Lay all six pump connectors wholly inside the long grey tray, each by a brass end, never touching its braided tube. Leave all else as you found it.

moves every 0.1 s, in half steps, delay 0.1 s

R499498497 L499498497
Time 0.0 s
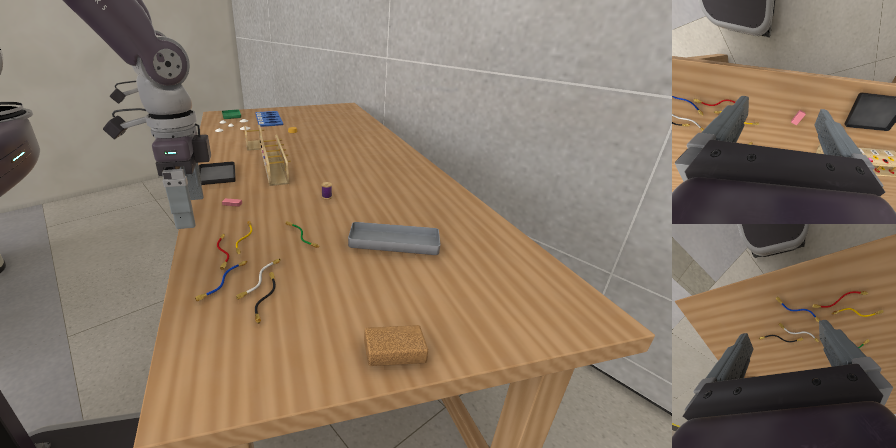C529 R440574398500600499483501598094e402466369 L405575474500600500483500598094e377458454

R502496492500502500500 L505496496500506500500
R510494483500506500500 L514496496500514500495
R516492472500510500500 L524494495500522500500
R523488465500512500500 L530494492500528500497
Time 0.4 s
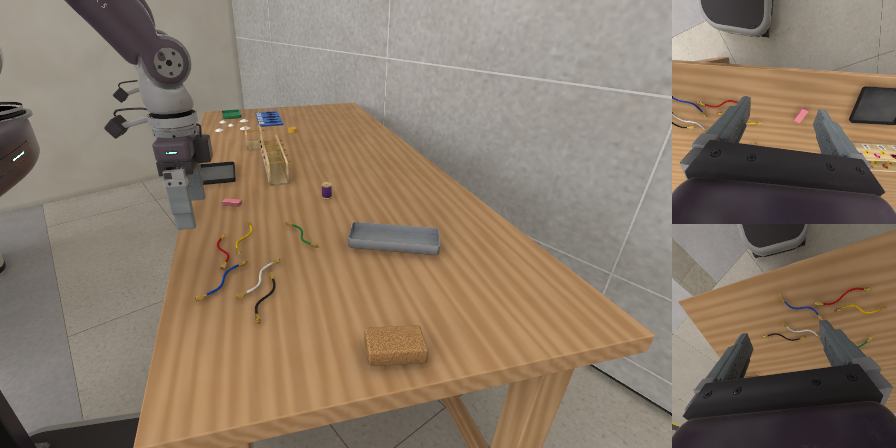C529 R441574396500600499485501599094e402466368 L407575474500600500488500599089e378458453

R526486455500514500500 L533494491500534500500
R530484445500516500500 L533492491500536500497
R532480438500520500500 L533492491499534497500
R534478430498522499500 L533492491499534497497
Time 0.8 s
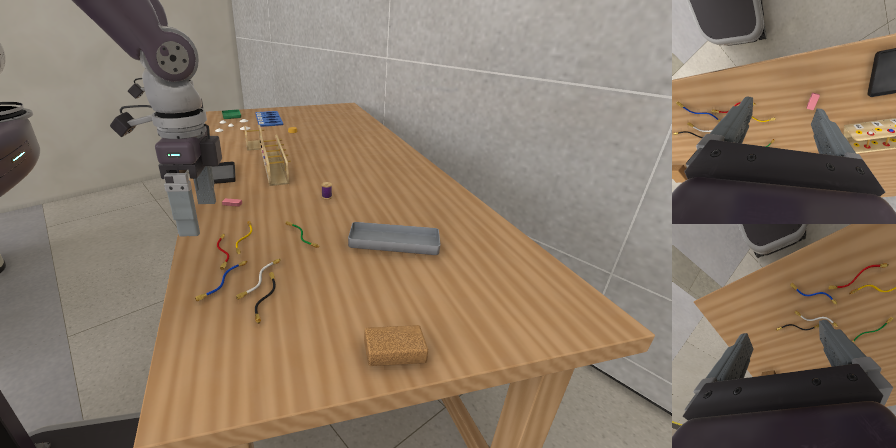C529 R448571385499600500498500600094e404464363 L415574473500600500516500599083e381459452

R534478422498524499500 L533492491501534498500
R531478419500524500500 L533494491500534500497
R529476415498526499500 L533494491500534500500
R525476410498526499500 L535492492500536500500
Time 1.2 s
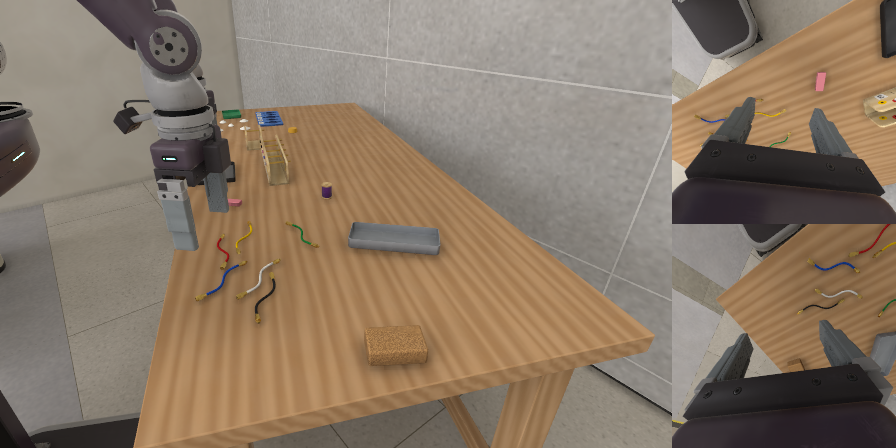C529 R455566368499600500516500599094e407461353 L423573471500600500542500591077e385460451

R519476409498526499500 L534492494499536497500
R516476410498526499500 L530494492498534499500
R510476411498526499500 L532492493500534500500
R506478415497524501500 L534492494501534498497
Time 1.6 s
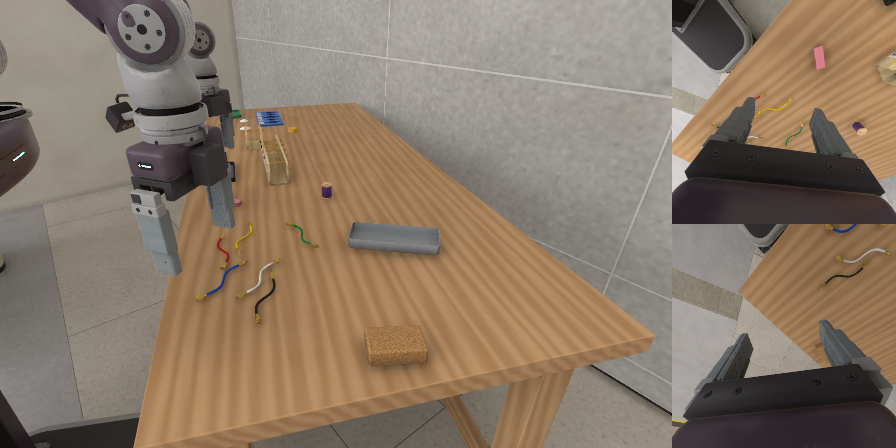C529 R459561348500600500536500593094e407459343 L431571470500600500565500576077e389462451

R502480422497522501500 L534494494501534498500
R500480428498520499500 L534494494500534500500
R497482438500518500500 L532494493498534499500
R495484446500514500500 L532494493499534497500
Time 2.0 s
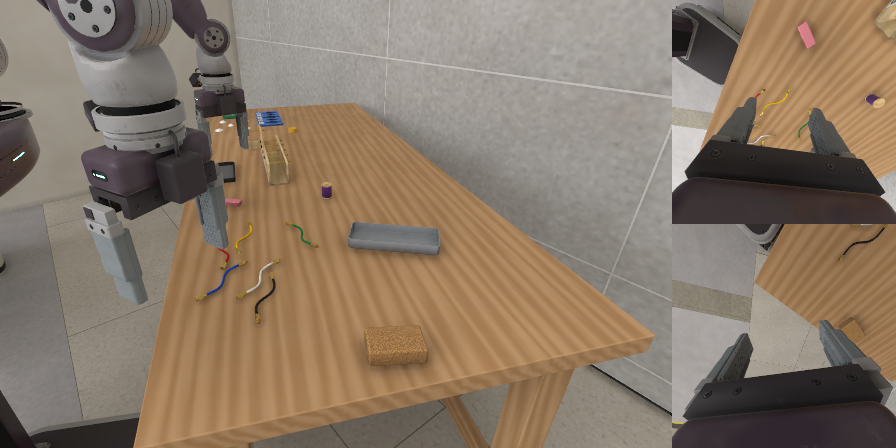C529 R460557331500600500551500586094e405457335 L439570468500600500583500556074e393464450

R496488456497512501500 L529494494501530498500
R494490466497510501500 L524494495500524500500
R496494479 L515494497500514500500
L505498499
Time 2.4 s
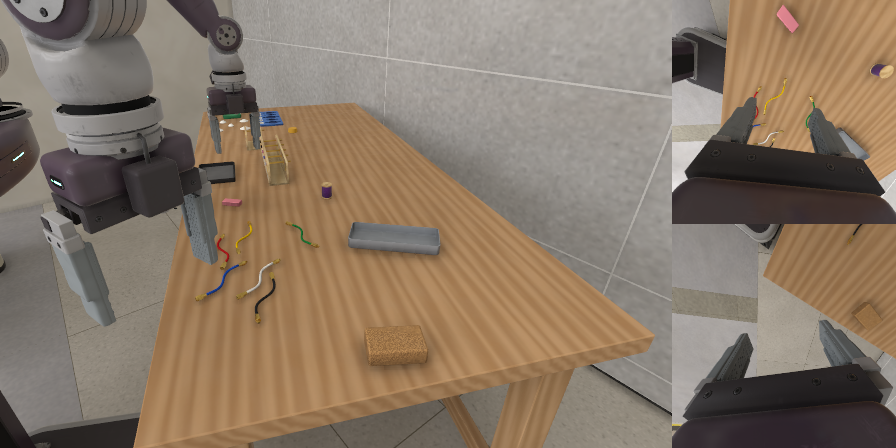C529 R459554322500600500558500581094e404456331 L445569467500600500593500537074e396466449

hold
R497498501 L497498501
hold
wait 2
R496498500 L496498500
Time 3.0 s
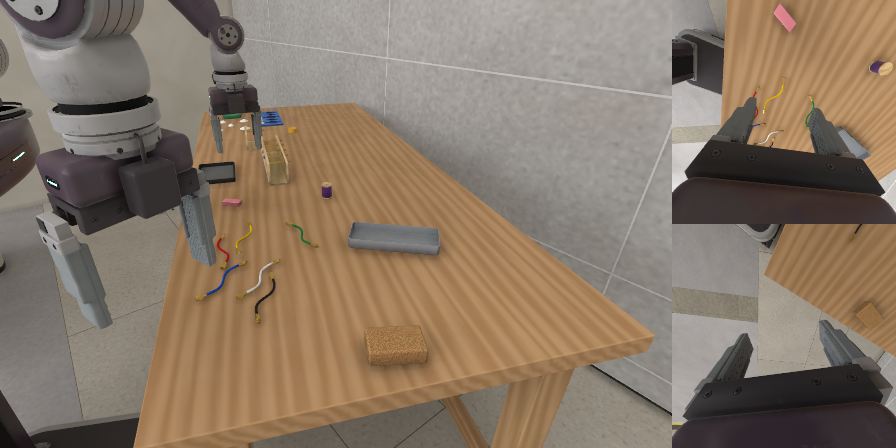C529 R459554322499600500558501581094e404456330 L446569467500600500593500537074e396466449

hold
hold
hold
hold
R498502499 L498502499
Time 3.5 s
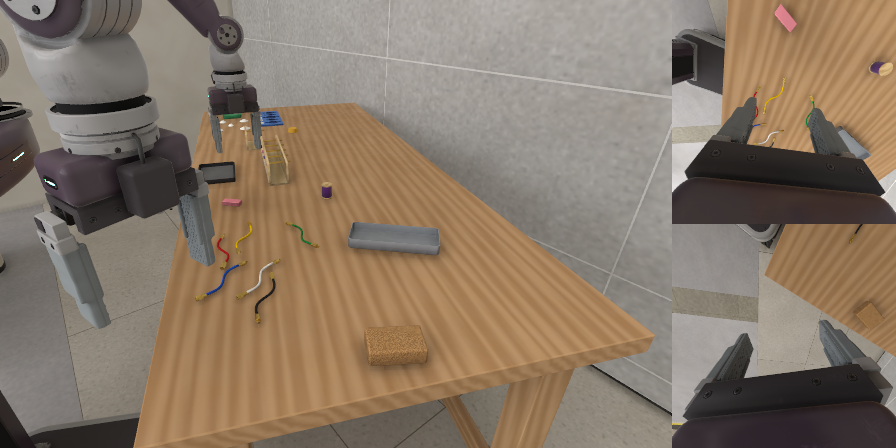C529 R459554322499600500558501581094e404456330 L445569467500600500593500537074e396466449

R498512499e500516500 L497512501e500514500
R497524501e500530500 L497524501e499530502
R497536501e500540500 L498536499e500540500
R498546499e503546499 L500546500e503546502
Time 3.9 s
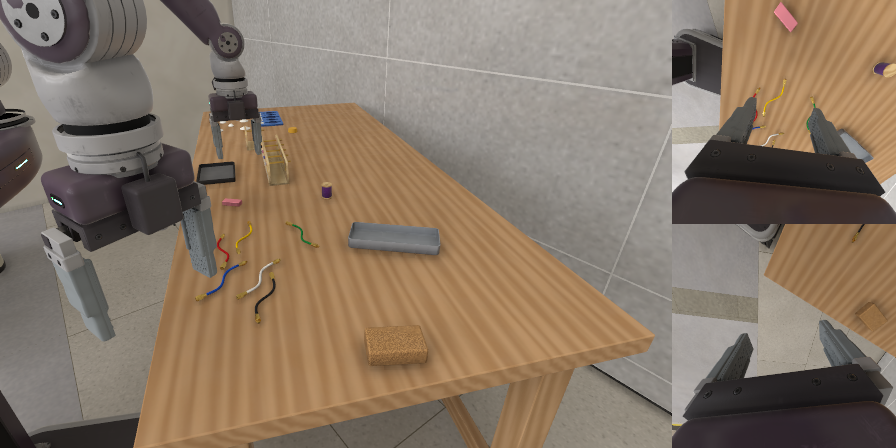C529 R459559322499600500558501581094e404459330 L445574467500600500593500537074e396470449

R498552499e505548499 L498552499e503550502
R500548500e504546500 L498548499e502548501
R497544501e502546501 L497544501e502546501
R497540501e500544500 L497538501e499542502
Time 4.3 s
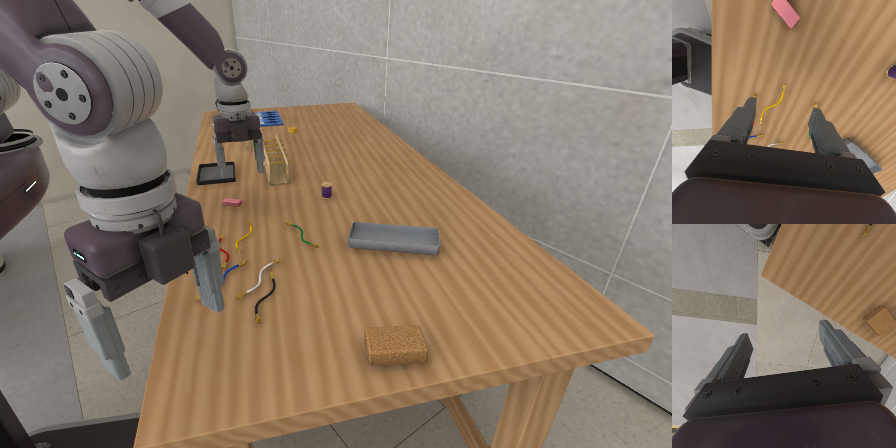C529 R459570322499600500558501581094e404469330 L445585467500600500593500537074e397480449

R497540501e500544500 L497540501e500544500
R498540499e500544500 L498542499e502546501
R498540499e500544500 L498540499e500544500
R498542499e500544500 L498540499e500544500
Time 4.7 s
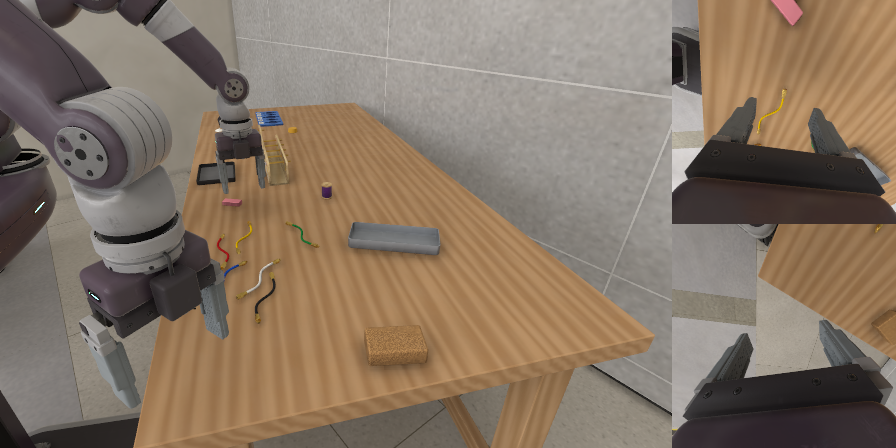C529 R459579322499600500558501581094e404479330 L445594467500600500593500537074e397490449

R497540501e500544500 L497542501e502544501
R497534501e500540500 L499536502e500540500
R498524499e497534501 L500522500e496532500
R498510499 L498508499
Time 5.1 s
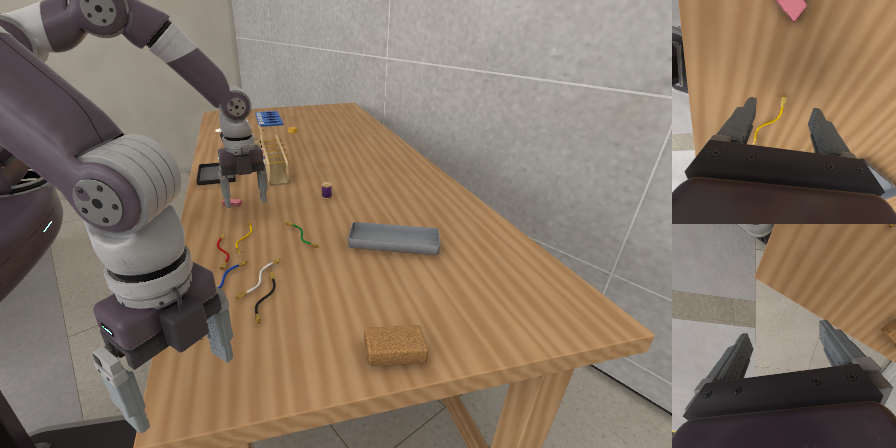C529 R459588322499600500558501581094e404488330 L445603467500600500593500537074e397499449

hold
hold
hold
hold
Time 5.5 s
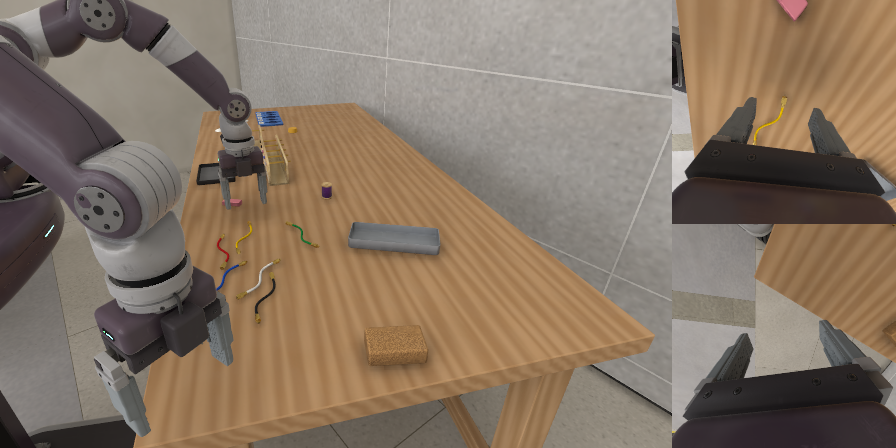C529 R459589322499600500558501581094e403491330 L445604467500600500593500537074e396501449

L499522502498502499460
L498544503498502499460
L500552504501500498471
L501552503501500498500
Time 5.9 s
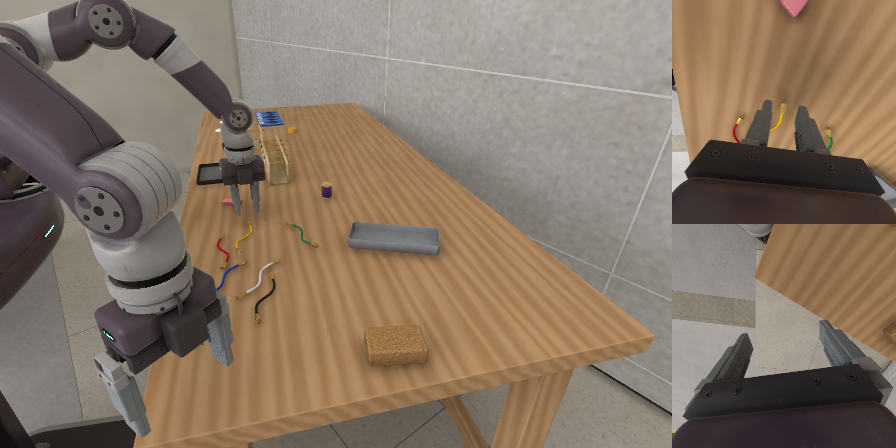C529 R459589322499600500558501581094e404491330 L445609468500600499593500536034e398504450

L497540501
L496524500
L498508499
L498506499500500500483
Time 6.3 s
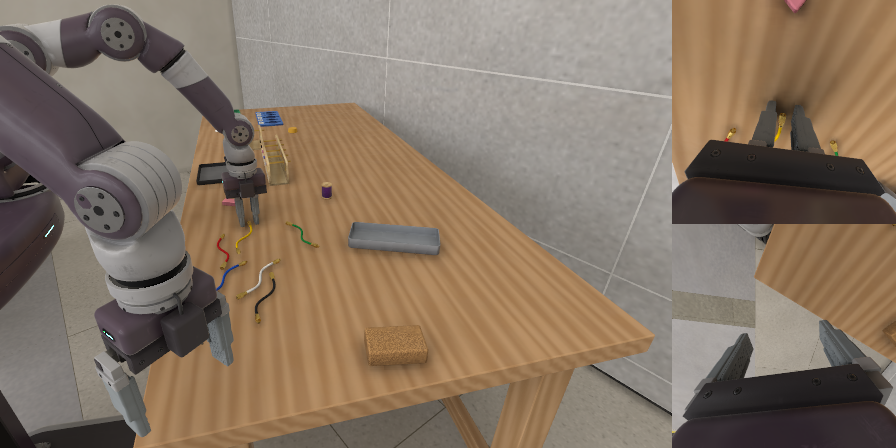C529 R459589322500600500558501581094e403491330 L445617468501600500593499536024e401509451

hold
hold
hold
L498506499500500500497
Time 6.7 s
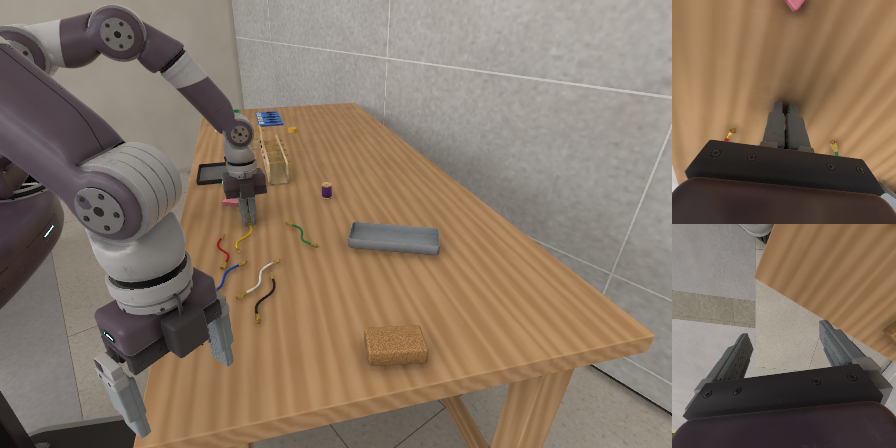C529 R459589322499600500558501581094e404491330 L445617468501600500593499536008e401509451

L498506499499500502505
hold
hold
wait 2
L499488497
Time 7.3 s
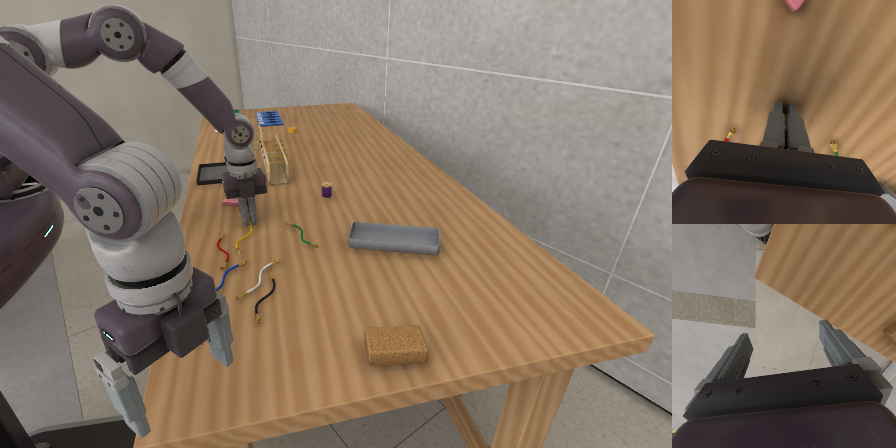C529 R459589322499600500558501581094e404491330 L445617468500600500593500536008e401509451

L499464495498500499500
L502428492499496497500
L503404488502492497500
L504404489502482492500
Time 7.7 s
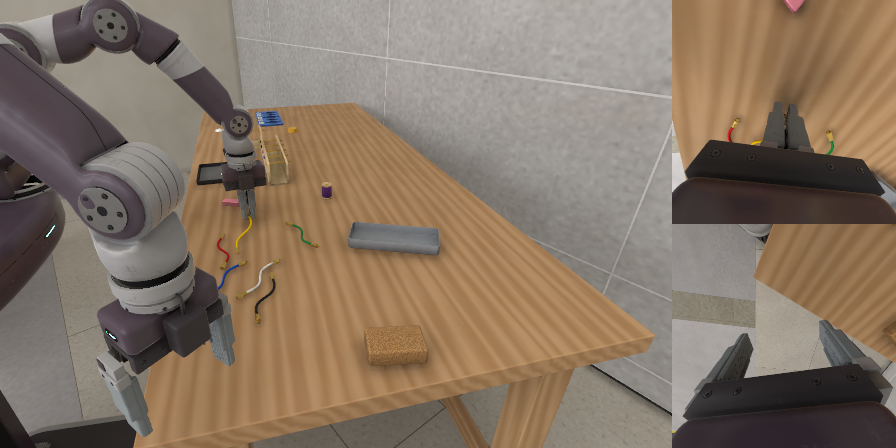C529 R459589322499600500558501581094e404491330 L446609467501600500593499537008e398504450

L509414489502470489500
L517424487500466488500
L529432487501466487500
L547450483499466486500
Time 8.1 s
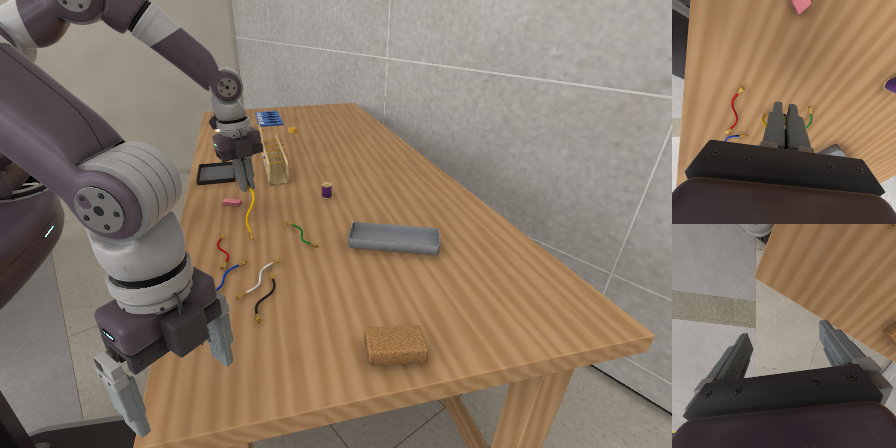C529 R459589322499600500558501581094e404491330 L448592465508600502585492552008e390493445

L563468479497468485500
L572486480497468482500
L575500479497466482500
L577506480494466483500
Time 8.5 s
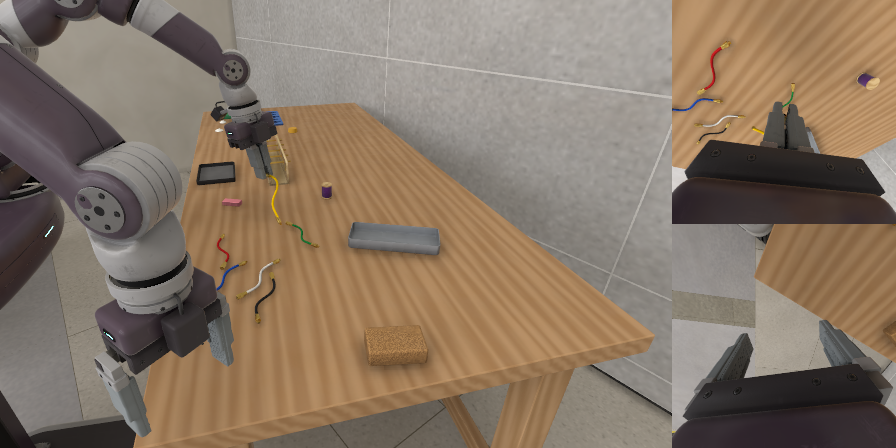C529 R459589322499600500558501581094e404491330 L461583460519598505565483574008e392493442

L576508482492468482500
L576508482491468481500
L574506481491470481500
L574506481491470481500
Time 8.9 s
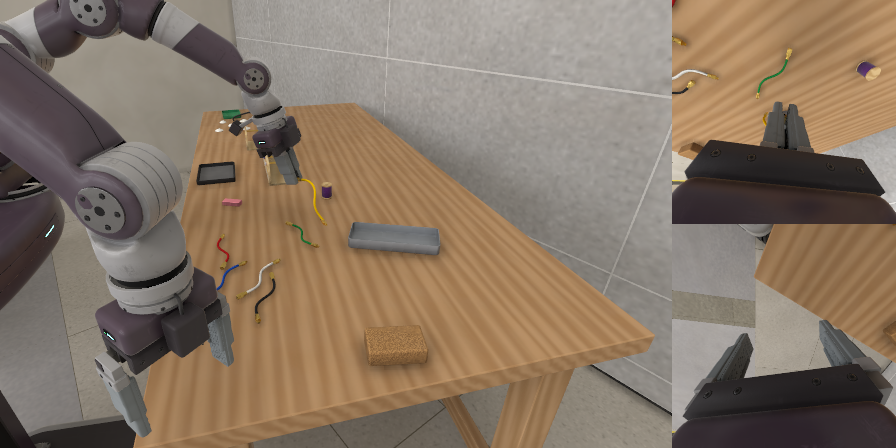C529 R459589322499600500558501581094e403491330 L479584456530595506542481589008e400500440

L575506479490470482500
L574508481488470481500
L574508481486470480500
L574506481485472482500
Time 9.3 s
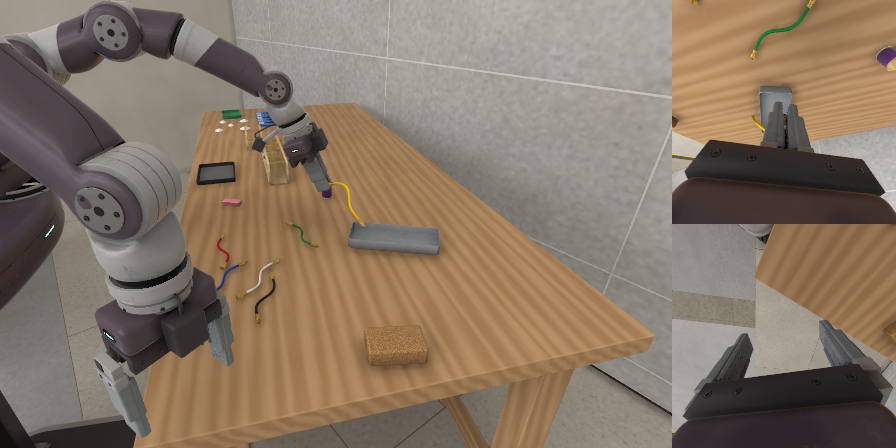C529 R459589322499600500558501581094e403491330 L496586451540591506517486597008e408509438

L571506481485472482500
L563506484487476483500
L552504486489484487500
L527500493495492493500
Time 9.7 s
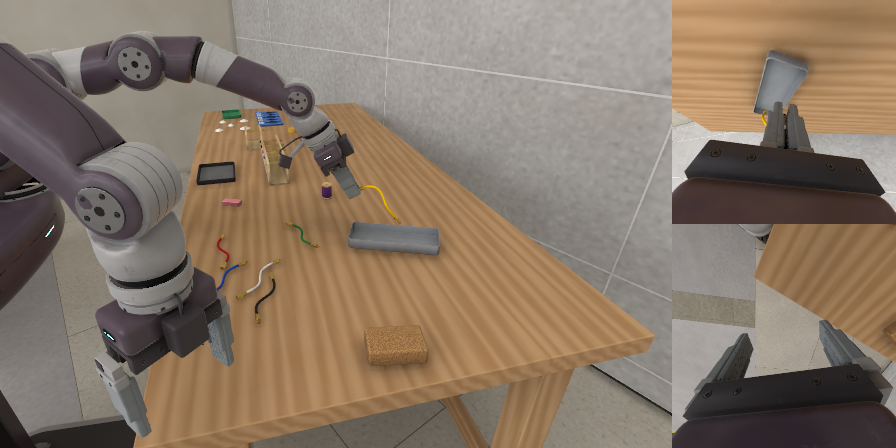C529 R459589322499600500558501581094e403491330 L511588447549587506495496600008e416521437

hold
hold
hold
hold
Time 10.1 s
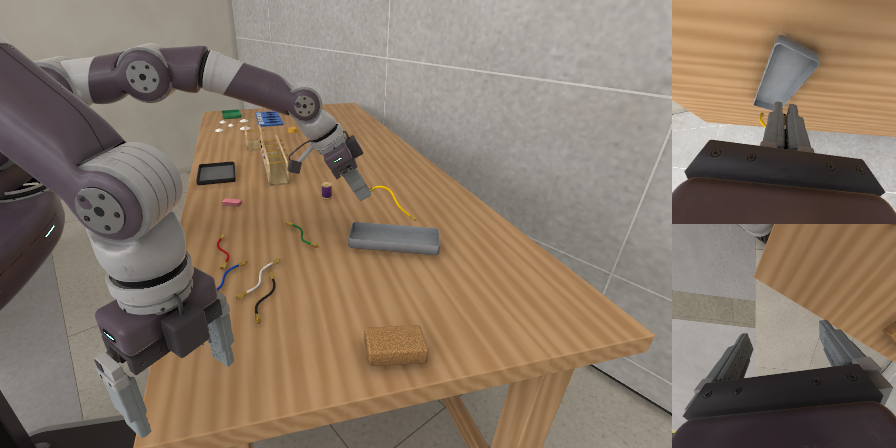C529 R459589322499600500558501581094e403490330 L515588446552585506492498600008e418524436

hold
hold
hold
hold
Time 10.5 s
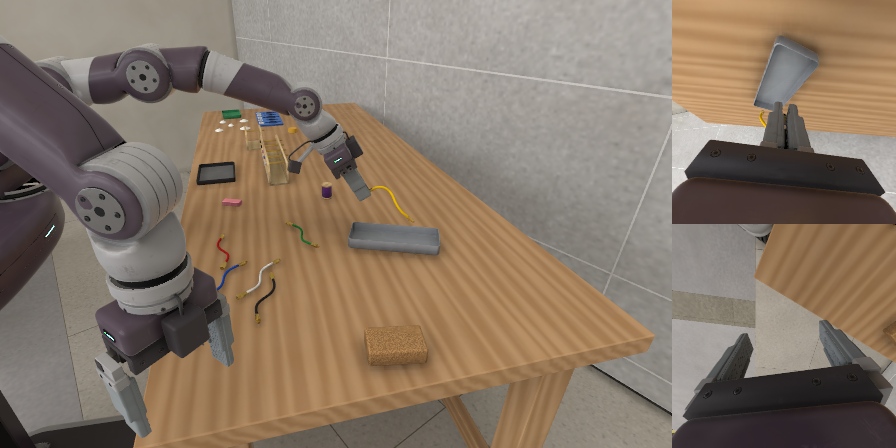C529 R459589322499600500558501581094e403491330 L515588446552585506492498600008e418524436

hold
hold
hold
hold
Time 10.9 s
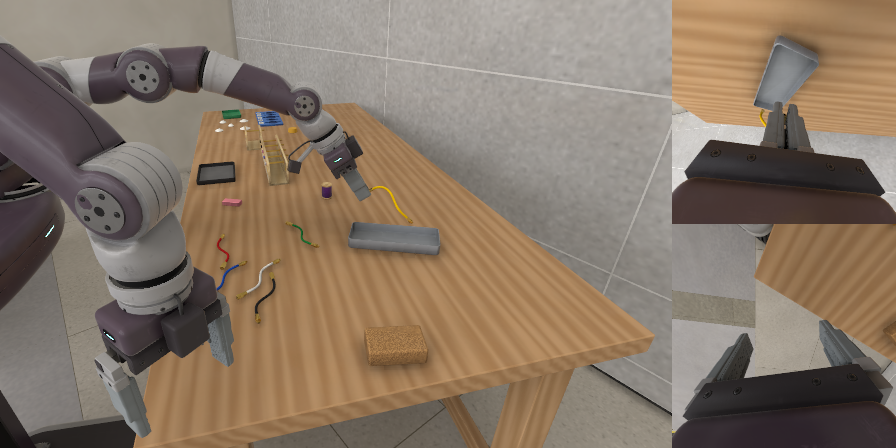C529 R459589322499600500558501581094e403491330 L515588446552585506492498600008e418524436

L510514499
L520532498498500499500
L528542496
L531546495499500495500
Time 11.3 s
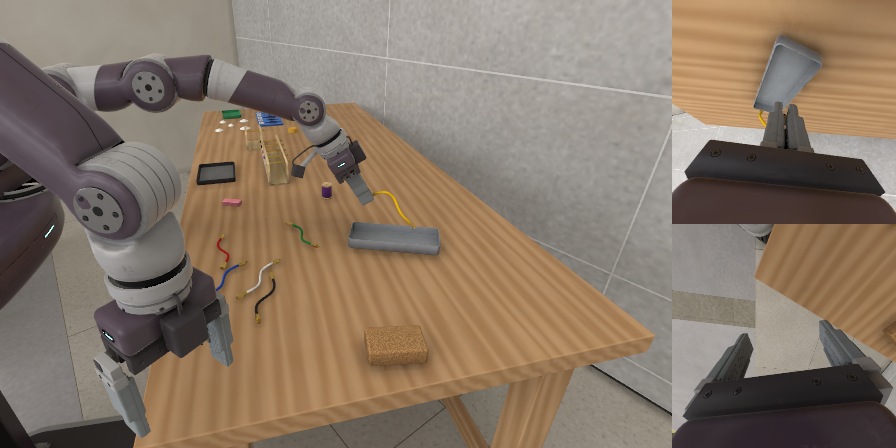C529 R459589322499600500558501581094e403491330 L517592446551586505492499600008e420530436

L523552497500500493500
L509554501500500493500
L491554504500500500500
L478550506500500507500
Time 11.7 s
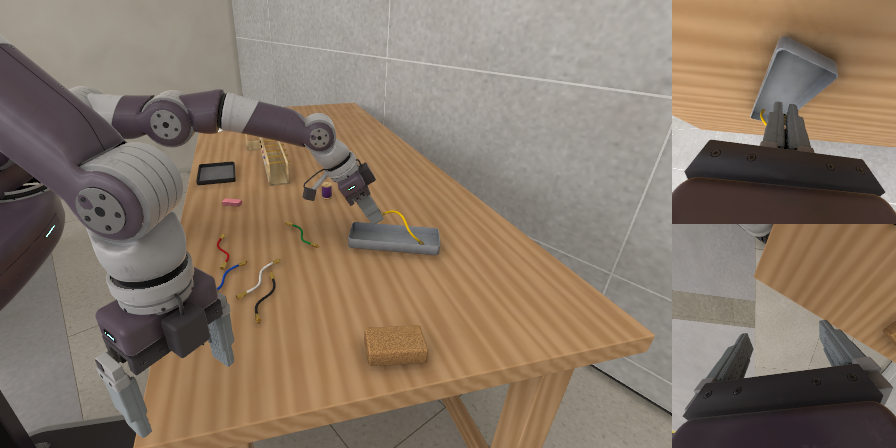C529 R459589322499600500558501581094e403490330 L523603445554584505492499600008e423545436

L482538503
L488524500
L493512500
L495506501500500500510
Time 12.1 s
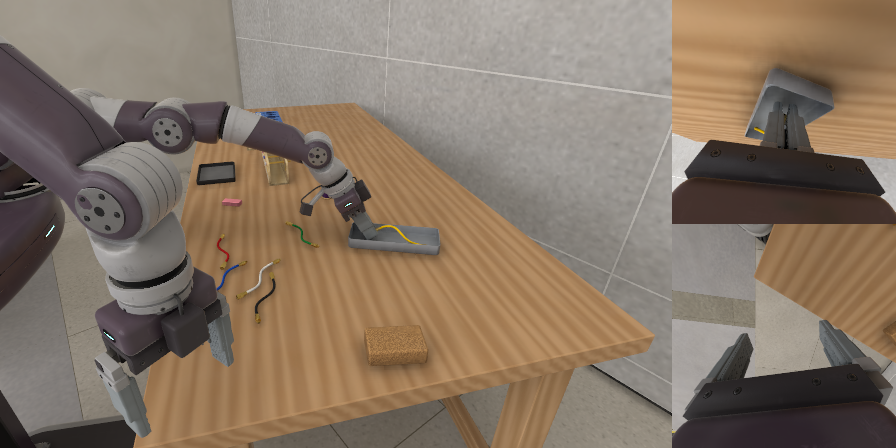C529 R459589322499600500558501581094e403491330 L520613446551586505492499600008e423548437

L497502501500500500507
L497496501
L497482501
L495464501501502503506
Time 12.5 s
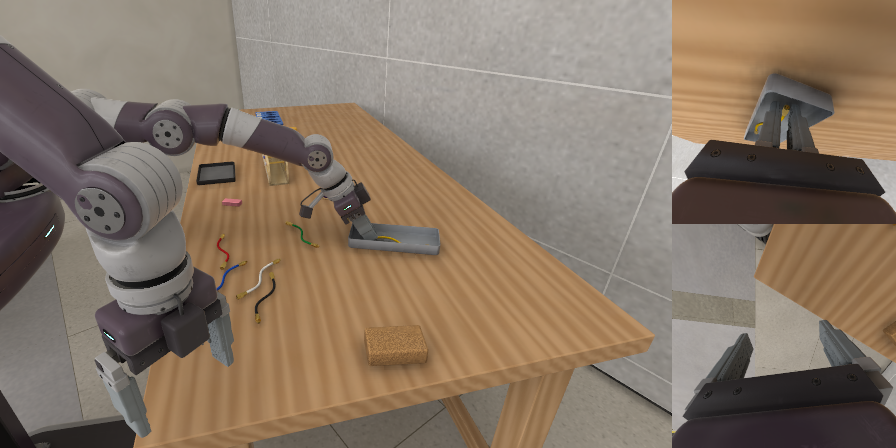C529 R459589322499600500558501581094e403491330 L520614446551586505492499600015e423548437

L481448505506510510500
L465440512509518517511
L445456523511522520500
L428478532512524523510
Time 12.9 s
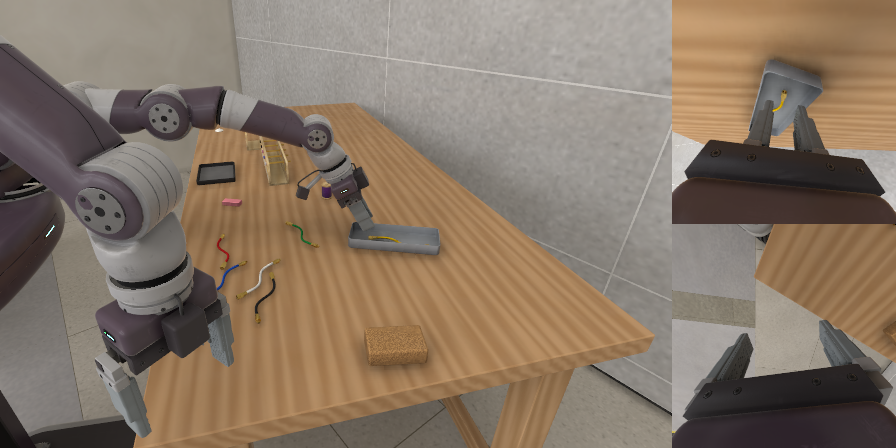C529 R459589322499600500558501581094e403491330 L516604447546589505499495600031e422540437

L420492534509524524500
L420500534506524525510
L420504534506526525500
L421506532506528525500
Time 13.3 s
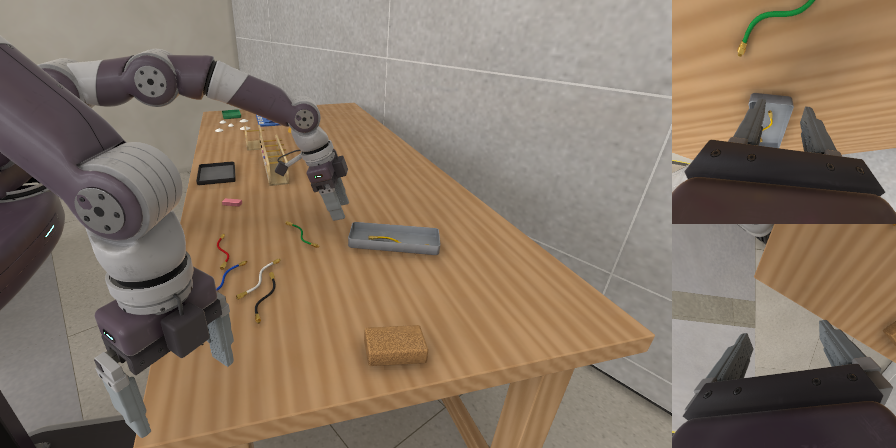C529 R459589322499600500558501581094e403491330 L500601455531595505519489598051e417526441

L420506534504526525500
L418508533502526524500
L421512532500528523500
L426514531499526522500
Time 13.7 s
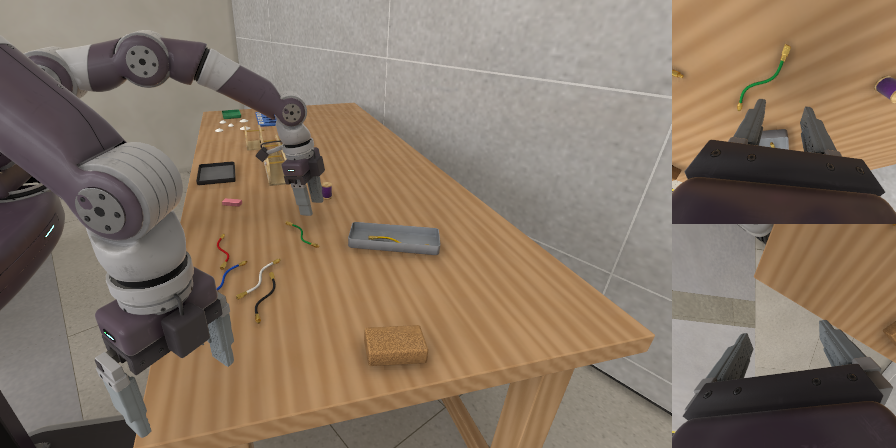C529 R459589322499600500558501581094e403491330 L483603462515599503541491591051e413519445

L435516527498522520500
L448514521496516514500
L471508511498508508500
hold
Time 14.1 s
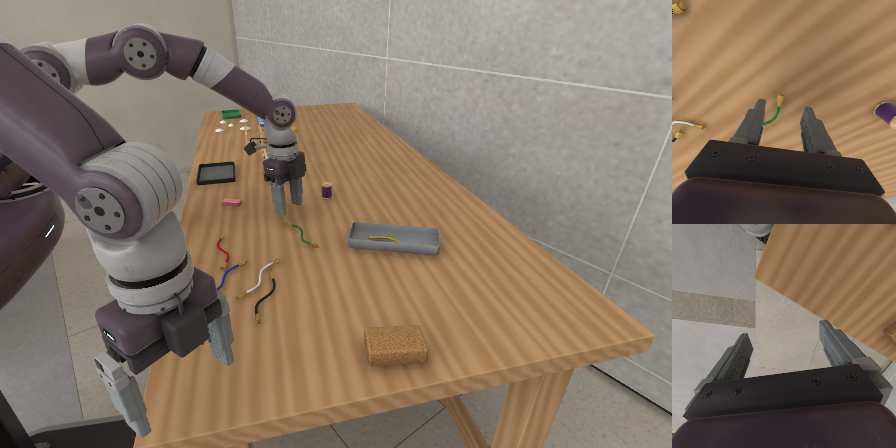C529 R459589322499600500558501581094e403491330 L471606467503600500555498583051e410517450

hold
L498498499
L498500499500500500474
L497514498
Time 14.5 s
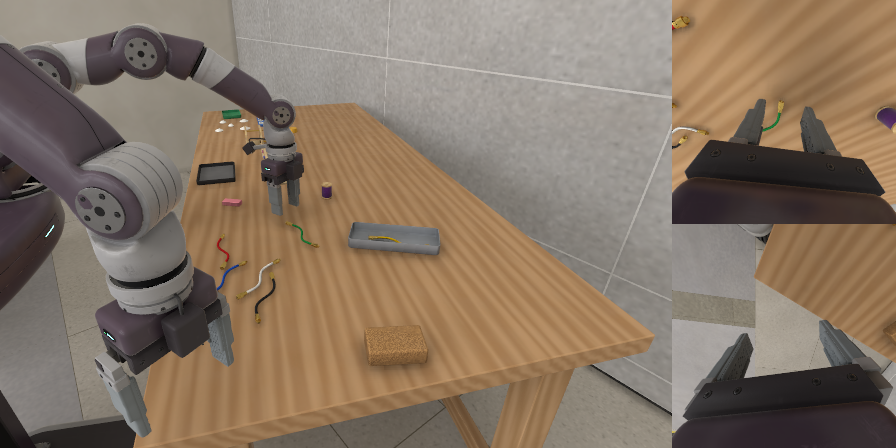C529 R459589322499600500558501581094e403491330 L469607468501600500557500582051e410517450

L495528497
L495534497
L495534497
L497526498
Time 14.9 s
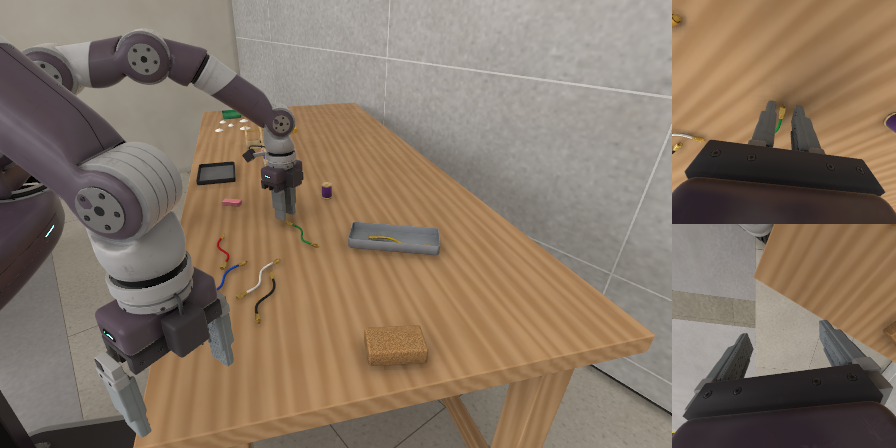C529 R459589322499600500558501581094e403491330 L468612467500600500557500582025e411520450

L497514501
L497506501
hold
hold
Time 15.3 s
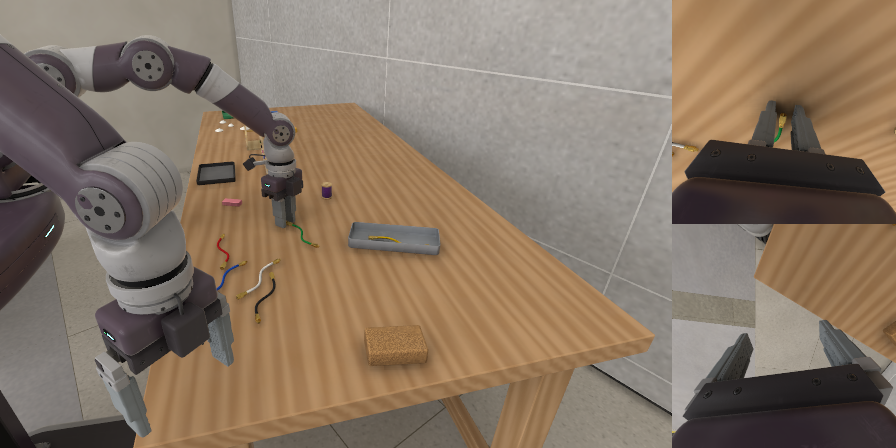C529 R459589322499600500558501581094e403491330 L468617467501600500557500582025e412522450

L498498499500500500482
hold
hold
hold
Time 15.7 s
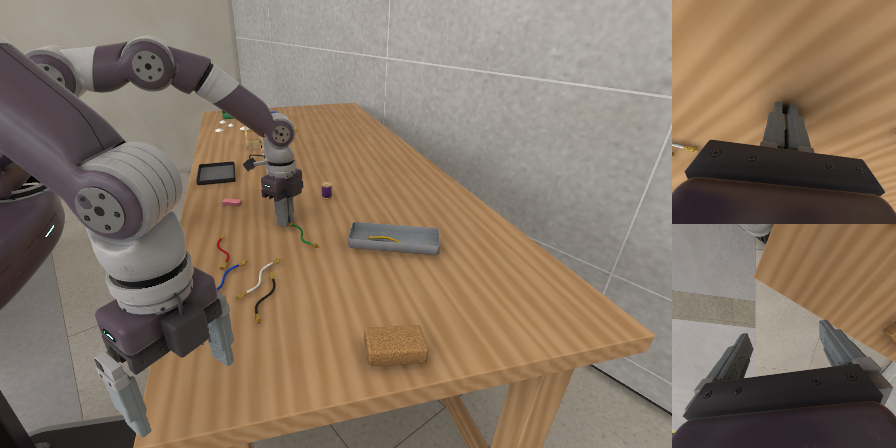C529 R459589322499600500558501581094e403491330 L468617467500600500557500582008e412522450

L499494502
L501478498
L504458498501498498500
L507428495502496497500
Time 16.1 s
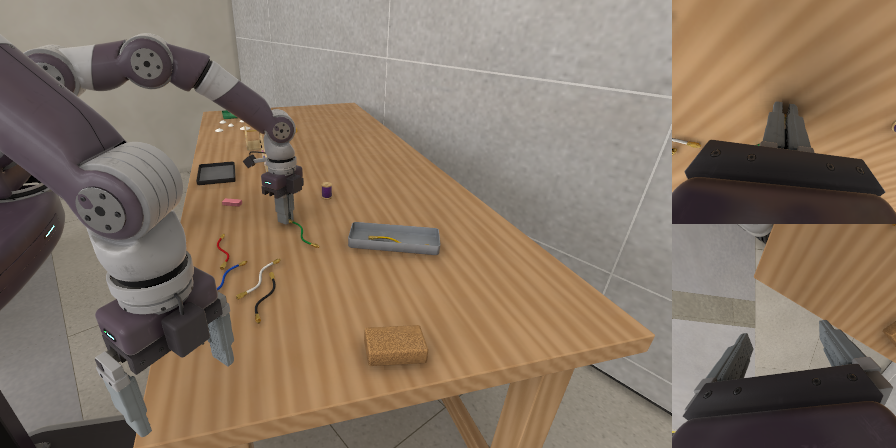C529 R459589322499600500558501581094e403491330 L469614467501600500557500582008e412521450

L511404493502492492500
L514404492503482488500
L516412493502472485500
L525424489501468482500
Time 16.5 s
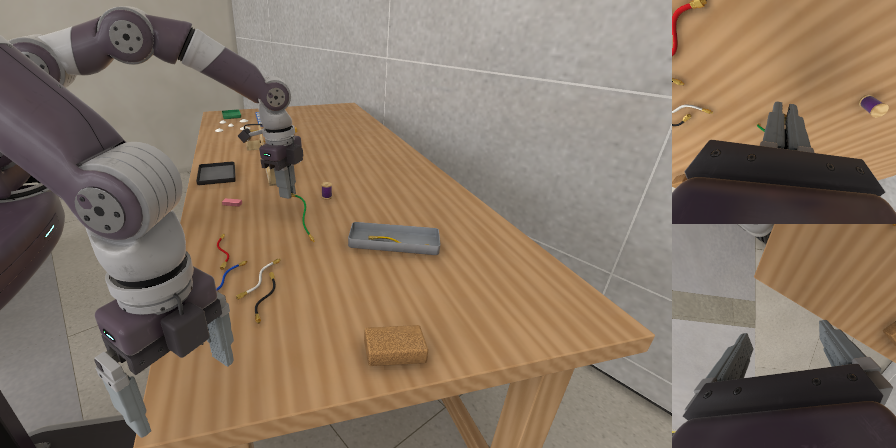C529 R459589322499600500558501581094e403491330 L471595466508600502547494588008e407510447

L540438484499468481500
L556460480498470480500
L568480475497470477500
L571498474495472476500
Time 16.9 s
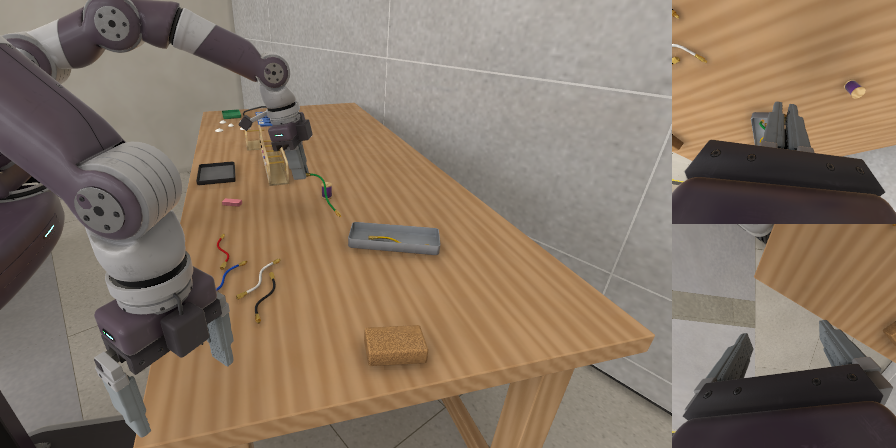C529 R459589322499600500558501581094e404491330 L482583462522597506523489597008e405505444

L571506474493472477500
L573510474491472476500
L573512474491472476500
L572512473489472475500
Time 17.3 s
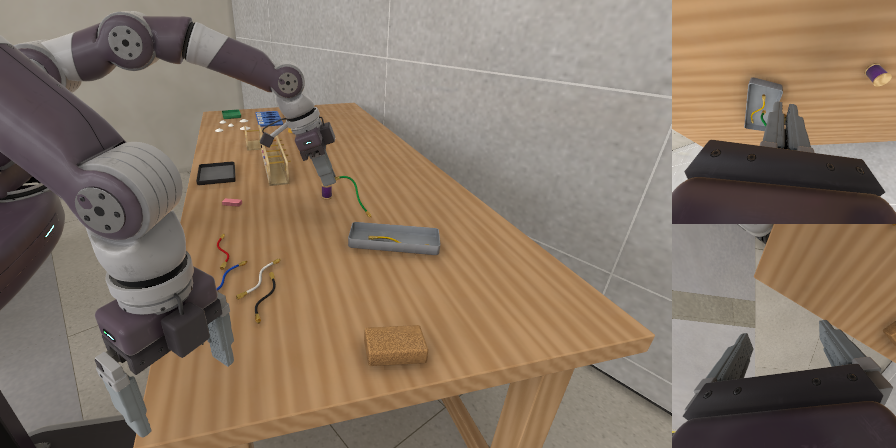C529 R459589322499600500558501581094e403491330 L498585456537593507500493600008e411512441

L569510473486474476500
L560508477489480480500
L546506485491486483500
L524504491494492490500
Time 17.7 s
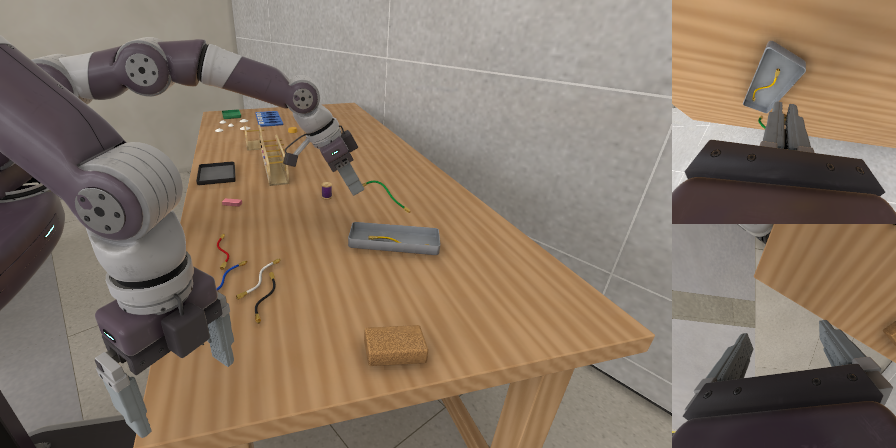C529 R459589322499600500558501581094e403491330 L513587451549587507481503598008e417522438

L506500497
hold
hold
hold
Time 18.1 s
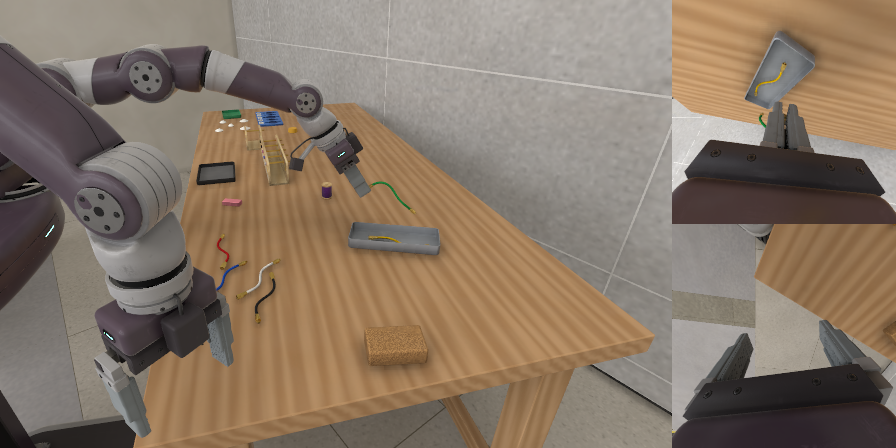C529 R459589322499600500558501581094e403490330 L515588450551586506479505598008e418525438

hold
hold
hold
hold
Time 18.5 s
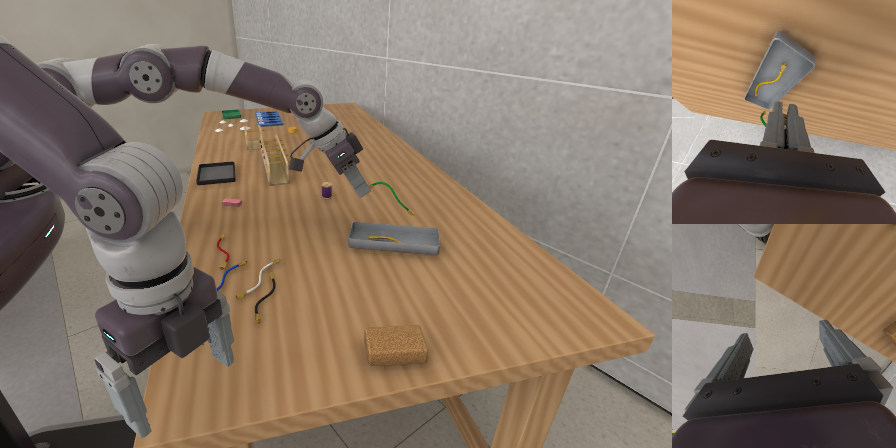C529 R459589322499600500558501581094e403491330 L515588450552585506479505598008e418525438

hold
hold
hold
hold
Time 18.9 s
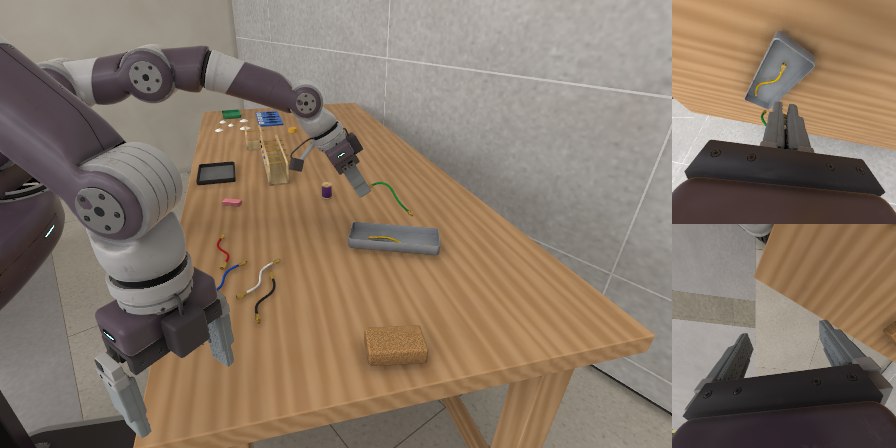C529 R459589322499600500558501581094e403491330 L515588450552585506479505598008e418525438

hold
L508514498
L521532496
L528542496499498497500
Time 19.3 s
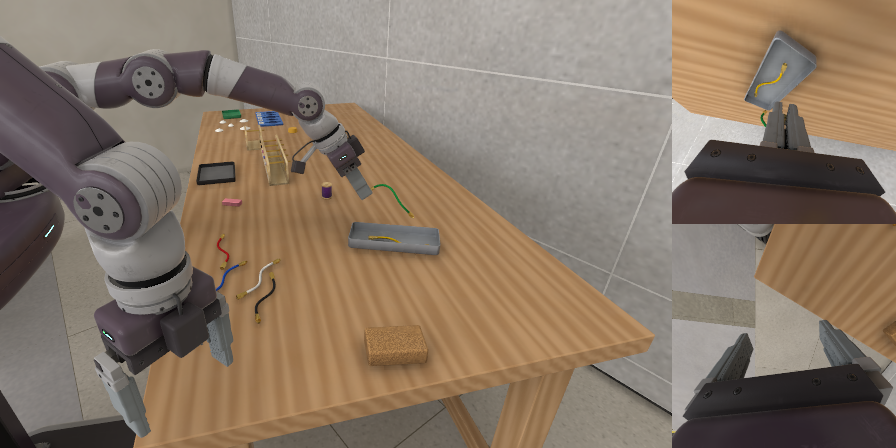C529 R459589322500600500558501581094e403491330 L517590449551586506479505598008e419527438

L528546496500498493500
L521552496501500491500
L510552499500500493500
L490554501499498502500
